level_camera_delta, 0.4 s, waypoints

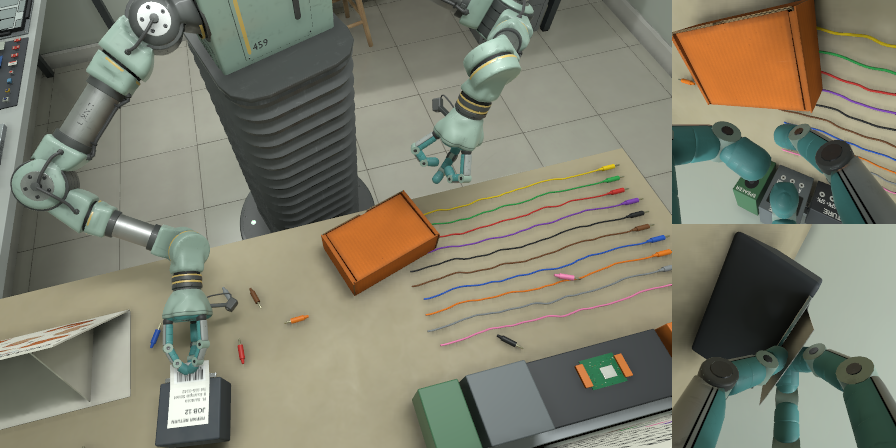R -343 860 176, 10 26 -96, 3 -97 -26, 0, tips 0 -5 146, 6 6 144, -4 5 146. L 158 749 523, -30 90 -32, 58 44 68, 9, tips 0 0 147, 16 -10 108, -16 -9 108. Base. Camera 944, -6 87 49, 100 7 0

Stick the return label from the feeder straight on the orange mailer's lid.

R499502501500500500544t500532474i468479467m533478464 L500500500500500500501i500500500m500500500 B500500500
